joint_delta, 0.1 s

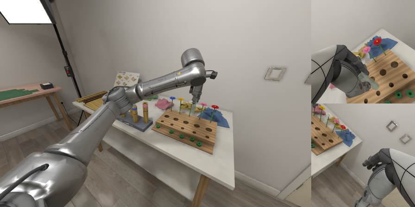R joints 13 106 31 111 -76 91 -148, 413 -382 371, 0 0 -100, 100 0 0, 104, tips 9 -10 133, 25 112 135, 7 113 135, -11 113 131. L joints 86 36 -50 100 61 -95 61, 694 13 281, 0 -1 -100, -98 21 0, 13, tips 16 -35 134, 25 -64 135, 7 -64 135, -11 -46 60. Torso joints 613. Base. Head 21 27. Camera 140 30 522, 83 32 -45, 36 -93 0

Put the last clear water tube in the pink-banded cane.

L512543528502529471490487t502482494i498509497m499508496r500500500 B500500500
